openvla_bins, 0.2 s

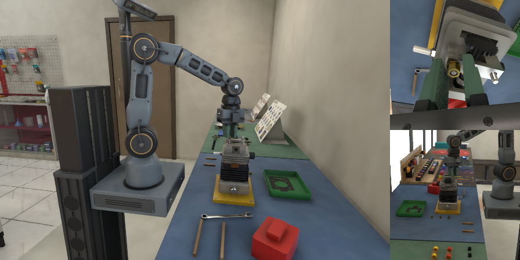R 139 17 854, -1 97 24, 95 -7 31, 20. Base. Camera 456, 1 -97 -25

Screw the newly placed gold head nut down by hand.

128 128 127 129 45 108 55 128 128 128
